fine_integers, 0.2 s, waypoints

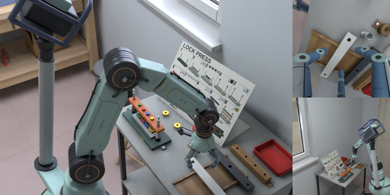R 352 -166 880, 0 -1 -100, 100 -9 1, 79, tips 0 -47 147, 41 24 147, -42 25 146. Base. Camera -353 -783 1990, 45 61 -65, 81 -59 0
35157,-16617,88004,23099,21166,-22,7932,0,-4671,14656,4108,2362,14660,-4225,2460,14645,0,0,0

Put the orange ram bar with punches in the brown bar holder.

34972,-11633,89104,23126,21206,0,7619,0,-4651,14660,4000,2277,14655,-4014,2299,14658,-2,2,0
